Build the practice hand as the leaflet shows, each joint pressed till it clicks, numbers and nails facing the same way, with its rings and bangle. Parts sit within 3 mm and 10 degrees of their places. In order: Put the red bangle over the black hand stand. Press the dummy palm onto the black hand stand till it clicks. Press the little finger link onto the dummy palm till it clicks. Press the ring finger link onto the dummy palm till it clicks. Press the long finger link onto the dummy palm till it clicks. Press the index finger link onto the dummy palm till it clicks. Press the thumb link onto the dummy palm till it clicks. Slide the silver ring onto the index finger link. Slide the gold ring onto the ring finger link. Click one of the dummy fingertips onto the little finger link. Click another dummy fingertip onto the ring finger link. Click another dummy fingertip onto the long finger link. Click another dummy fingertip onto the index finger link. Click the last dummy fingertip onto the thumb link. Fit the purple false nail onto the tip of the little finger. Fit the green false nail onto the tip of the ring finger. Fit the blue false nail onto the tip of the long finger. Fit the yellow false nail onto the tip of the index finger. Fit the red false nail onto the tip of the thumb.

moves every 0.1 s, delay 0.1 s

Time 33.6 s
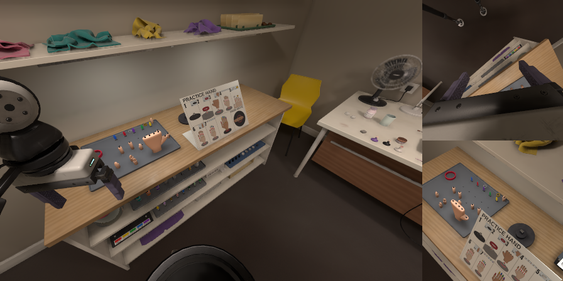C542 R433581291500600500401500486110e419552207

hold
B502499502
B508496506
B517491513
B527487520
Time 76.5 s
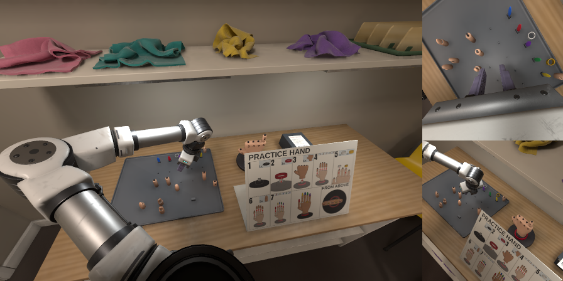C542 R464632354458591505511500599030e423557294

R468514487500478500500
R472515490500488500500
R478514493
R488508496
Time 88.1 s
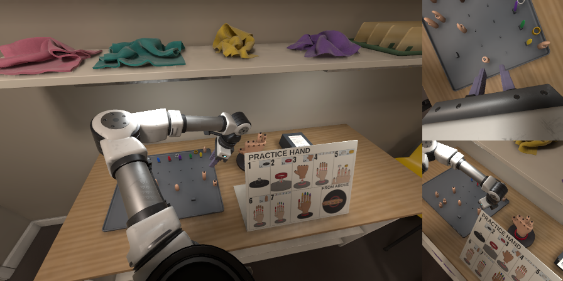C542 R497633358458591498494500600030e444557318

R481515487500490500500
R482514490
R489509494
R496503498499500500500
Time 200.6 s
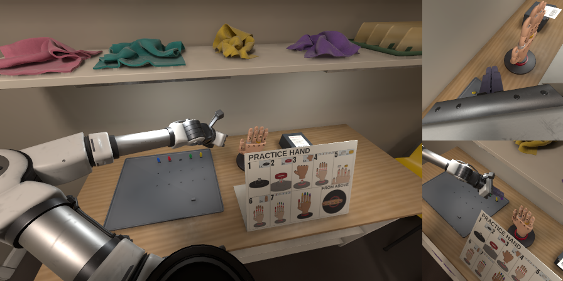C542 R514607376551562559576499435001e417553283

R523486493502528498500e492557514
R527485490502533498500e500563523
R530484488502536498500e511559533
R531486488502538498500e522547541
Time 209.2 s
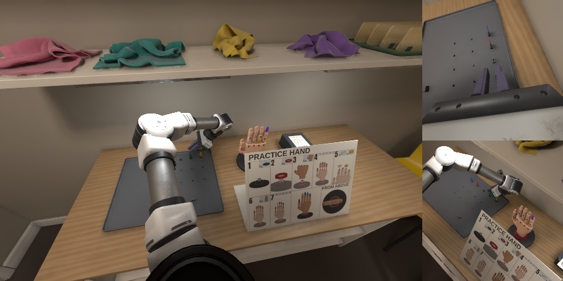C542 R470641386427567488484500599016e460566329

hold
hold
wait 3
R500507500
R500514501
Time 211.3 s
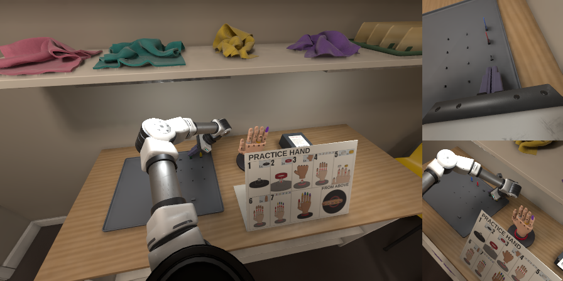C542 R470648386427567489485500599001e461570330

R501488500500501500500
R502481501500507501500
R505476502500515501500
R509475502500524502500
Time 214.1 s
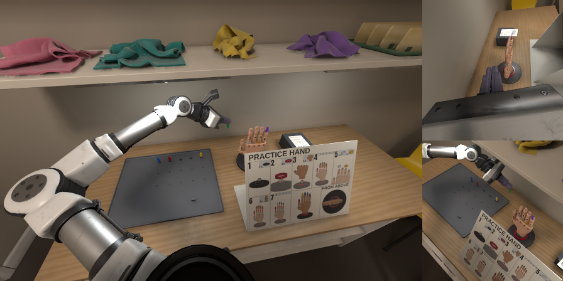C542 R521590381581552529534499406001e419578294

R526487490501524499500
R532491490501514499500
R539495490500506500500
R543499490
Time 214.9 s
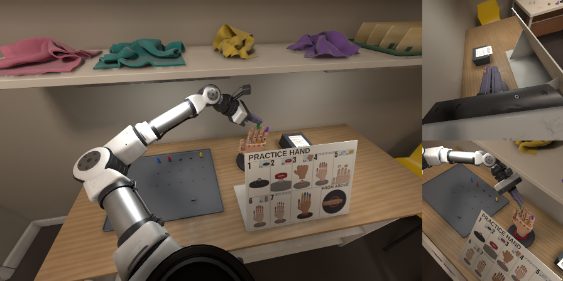C542 R552588372586551509511500401001e433577311

R515518496
R505516498
R501508500
hold
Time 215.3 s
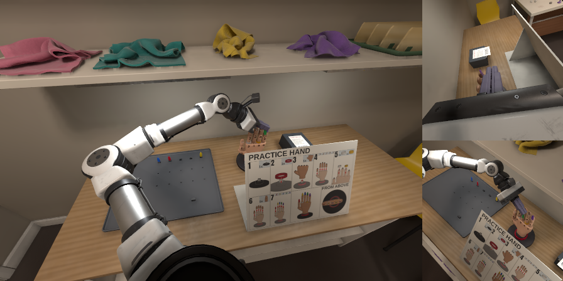C542 R556593371586550509511500401001e434579312

hold
hold
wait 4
R500499511501500495500
R499498521501499491500
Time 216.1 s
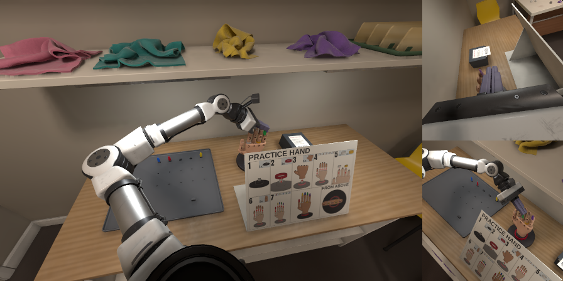C542 R556593373587548510511500401001e434581313

R499499522501499493500
R499500517
R500501510
R500503505
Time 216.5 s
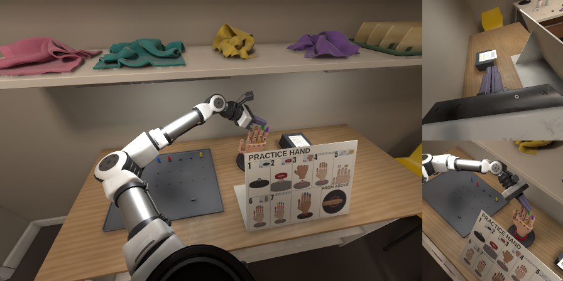C542 R555593380590543511512500401001e437587315

R499504502
R499504500
hold
hold
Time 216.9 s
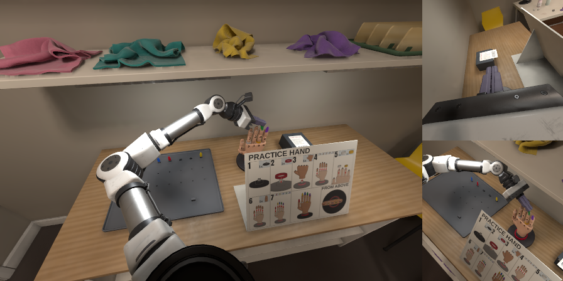C542 R555595381590543511512500401001e437588315

hold
R501501500
hold
hold
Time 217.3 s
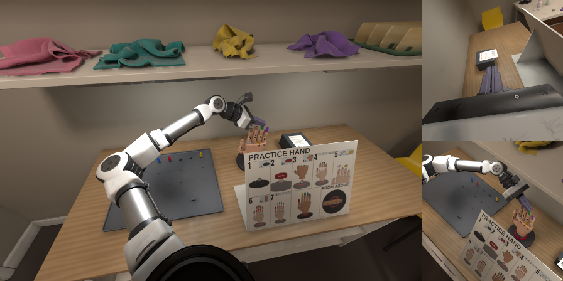C542 R555595381590543511512500401001e437588315

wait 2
R500500500
hold
R498500500
R496501500
R496501500
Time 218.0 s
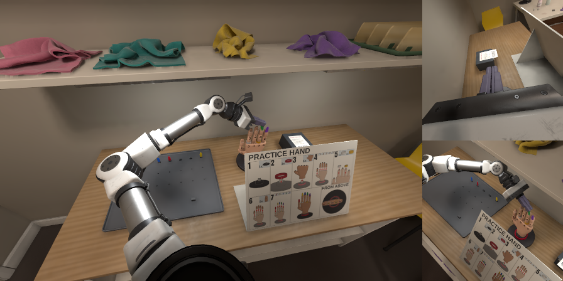C542 R555595381590543511512500401001e437588315

R498501500499500501500
R500502500499500504500
R502503500499500506500
R503502500499500508500
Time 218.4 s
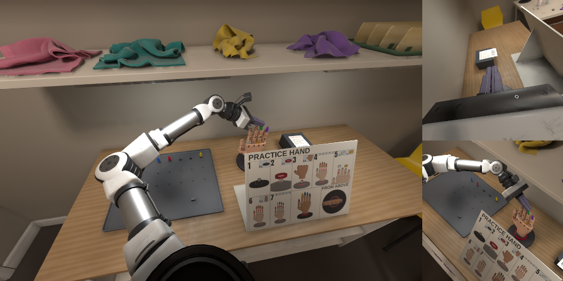C542 R554595381588546510512500401001e437585315

R504502501499500509500
R505504501499500509500
R505505501499500509500
R504506500499500508500
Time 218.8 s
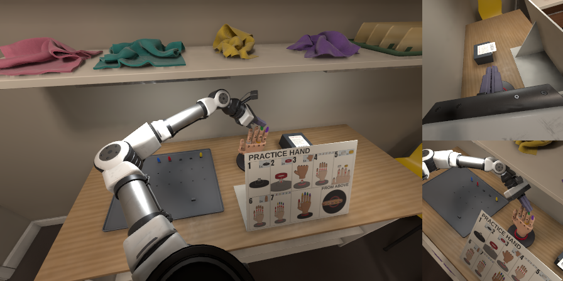C542 R556596381582556510512500401001e440576318

hold
R500500501500500500500
hold
hold
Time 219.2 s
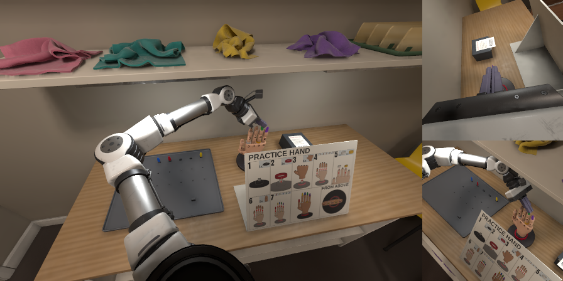C542 R556596381579560509512500401001e441574318

R500500500
hold
hold
R500500500500500499515
hold
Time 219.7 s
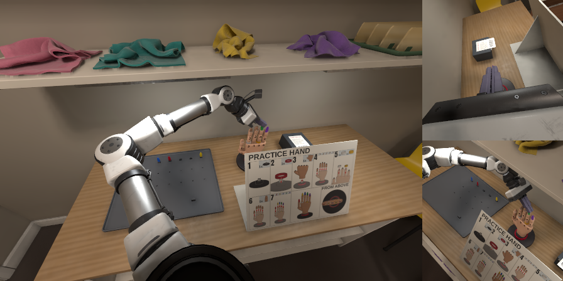C542 R556596381579560509512500401001e441574318

R500500500500500500500
hold
R500500500
R489498500500495500500
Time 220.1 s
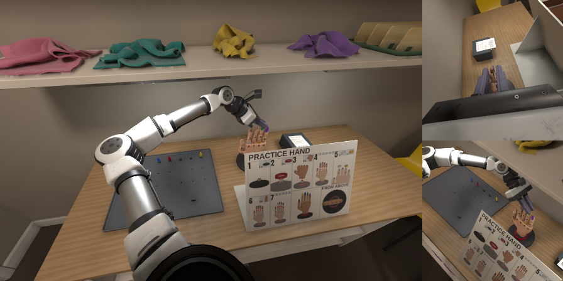C542 R556596381580560509512500401016e440575318

R475495501500488500500
R462495503500478501500
R456498505499469501500
R456504506499467501500
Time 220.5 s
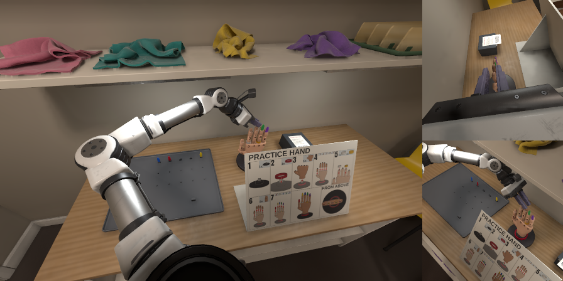C542 R547595382576560523529500404016e433569310

R459509505499468500500
R462512504499471500500e508432467
R466513502498474500500e507458478
R469513502498476500500e495496489
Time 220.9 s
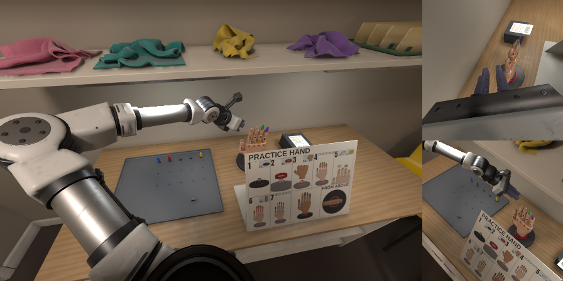C542 R529598384558561555569500427016e429541294

R467515503498473500500e482530497
R459517504499468501500e480543502
R454517504499464501500
R452517503499463500500
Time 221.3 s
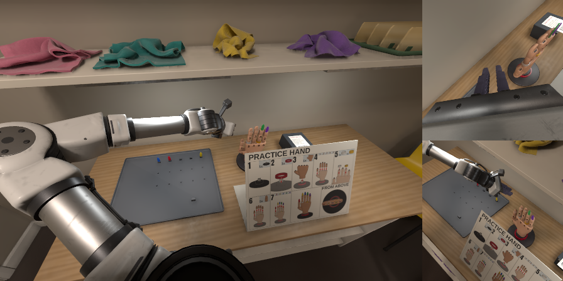C542 R514604385532563571592499460016e424548291

R452519502499463500500
R451521501499463501500e507507514
R451520500499463501500e511503517
R451519498498462501500
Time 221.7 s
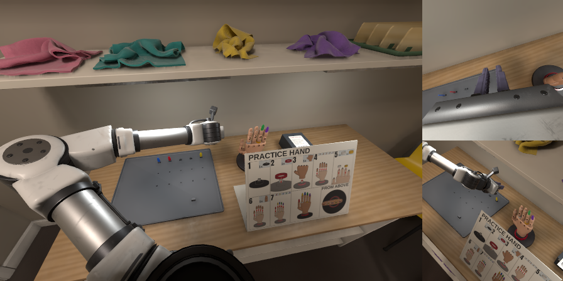C542 R494612386492563577599498511016e424555295

R452520497498462500500
R453521497498463500500
R453521496498463500500e511510518
R454520494499463500500e512507517
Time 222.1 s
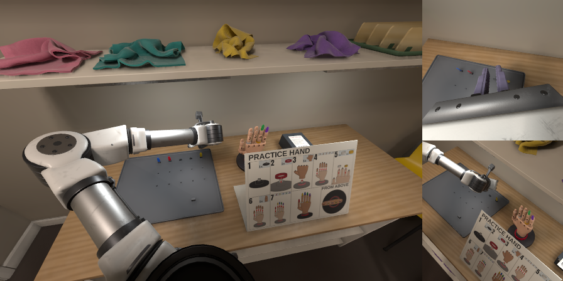C542 R472621385451565558575499566016e428559303

R455519494499463499500
R456520493498463499500e510513515
R457521493498463499500e513505515
R459520493499463499500e516499516
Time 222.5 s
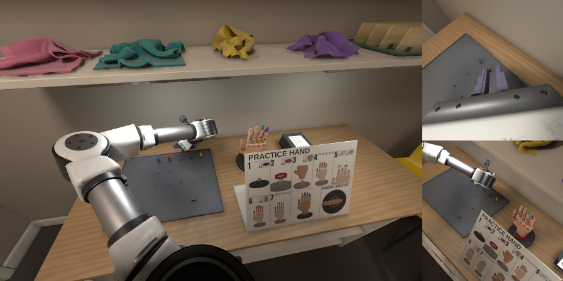C542 R452630382429566524531499595016e433563309

R460518494499467500500e512505513
R463519495499475500500
R468520496499484499500
R474517499500493499500
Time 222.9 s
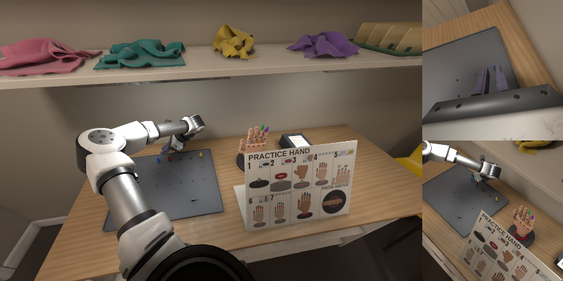C542 R438637380426567493491500600016e436566313

R482512500
hold
R498502500500500500500
hold
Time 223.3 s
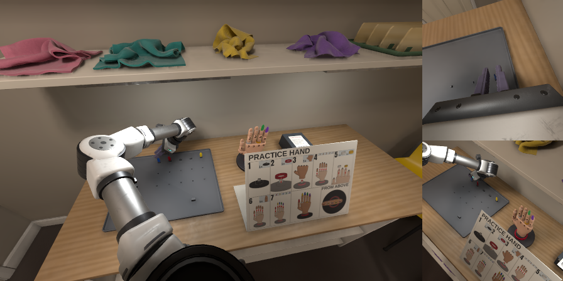C542 R430642380427567489485500599016e434570312

hold
hold
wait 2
R500507500
R500514499500500501500
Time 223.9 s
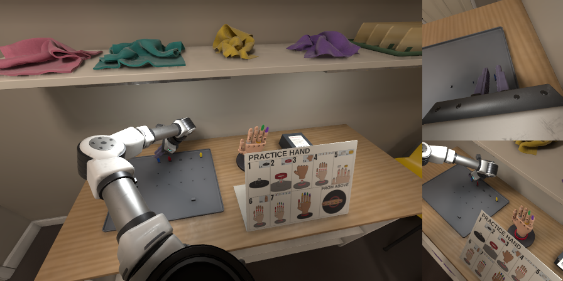C542 R430643380427567488485500599016e434570312

R500516499
R499512500
R499507500
hold
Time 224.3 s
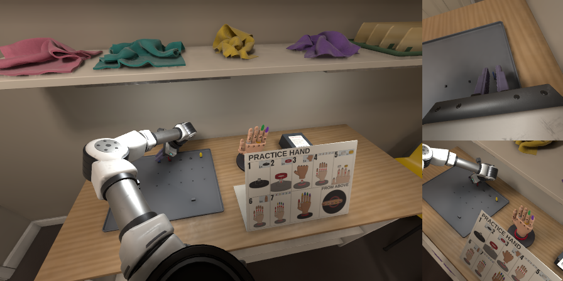C542 R430648380426567488485500599016e434573313

hold
R500500500500500500484
hold
hold
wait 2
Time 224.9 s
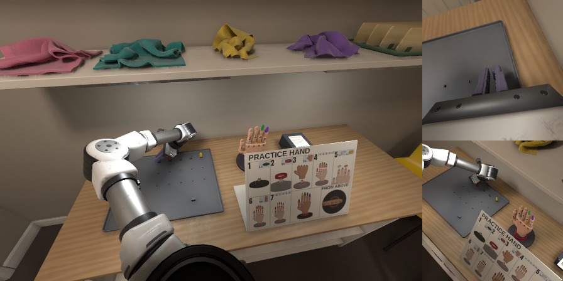C542 R429648380426567488485500599002e434573313

hold
hold
hold
R500494499
R500489499
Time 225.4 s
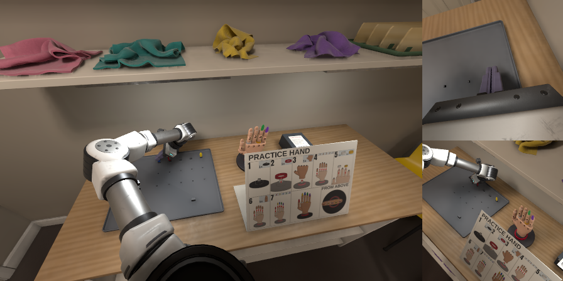C542 R430648380426567488485500599001e434573313

R500491499
R501495500500501500500
R506489502500507500500
R513480502500514501500
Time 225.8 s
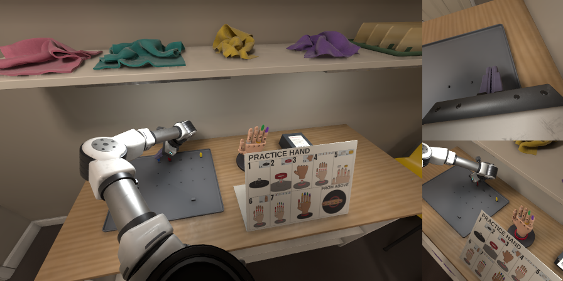C542 R430645380426567490486500599001e434571312

R523475502501524502500
R531476503501531502500
R536478503501535502500
R538480503501535502500
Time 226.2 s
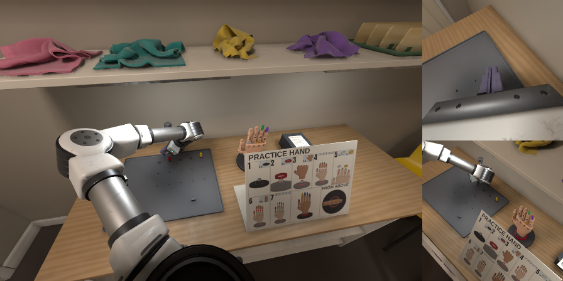C542 R441635381426565518523499597001e431561307

R539482503501535501500e488485479
R540482503502535501500e484493476
R540481503502536501500e485492475
R542481502502536501500e482500474
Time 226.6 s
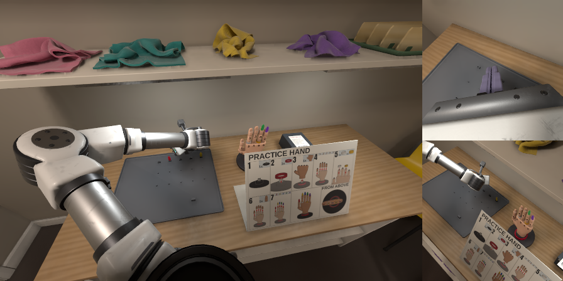C542 R457626382444562555569498573001e427553299

R542481501502535501500e482502473
R542482500503535501500e485499473
R543481500503536501500e484505473
R543480499502536501500e486505474
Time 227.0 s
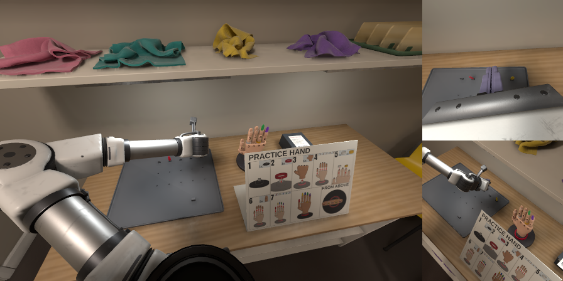C542 R478617382483559579597499522001e419553285

R543481498502536500500e487508476
R544481497502536499500e490504480
R544481496502536498500e494499485
R542481496502534498500e499496493
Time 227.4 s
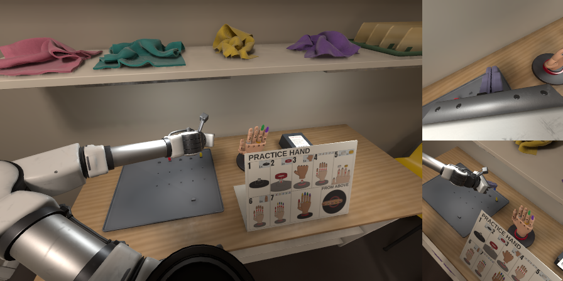C542 R494611381519557580597500477001e415555279

R534484496502528498500e502492497
R526487497501523498500e505484500
R522489497501520498500e509480503
R521489498501518498500e506489506
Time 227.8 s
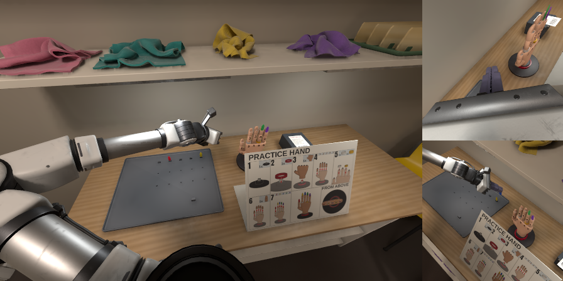C542 R508604378550555567581499441001e416550277

R522489498502518498500e497517509
R523488497502519499500
R523490496501520499500
R528487494501524499500
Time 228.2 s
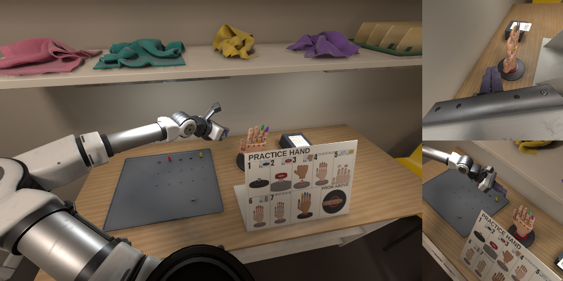C542 R517600377567553552562499422001e416556281

R535484491502530499500
R539485490502532498500
R539488490502530498500
R537492492501520499500
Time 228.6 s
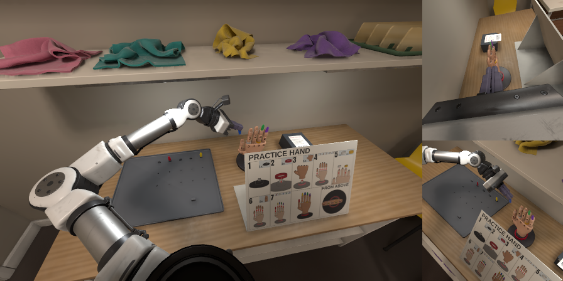C542 R532594373584550521524499403001e419579295

R536495495501509500500
R532498497
R528501497
R519502498
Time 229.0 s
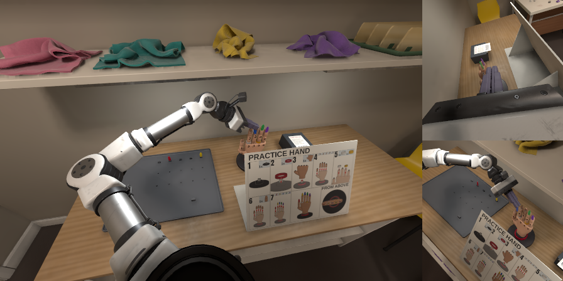C542 R546592371586550510511500401001e428581307

hold
hold
hold
hold
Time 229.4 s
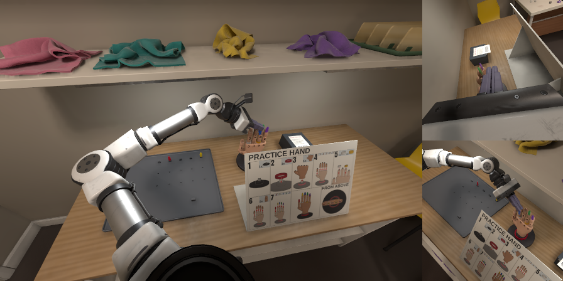C542 R550592371586550510512500401001e430580309

hold
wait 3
R500500512
R500500522
R499501523
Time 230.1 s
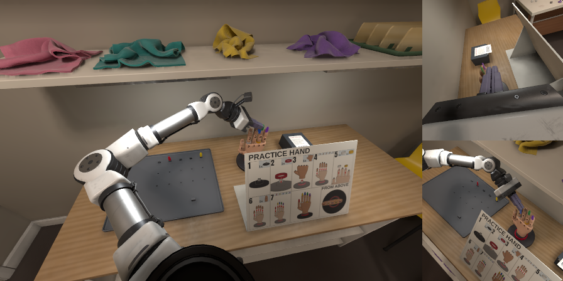C542 R550592374586550510512500401001e431580310

R499501517
R499501510
R500503504
R500504501
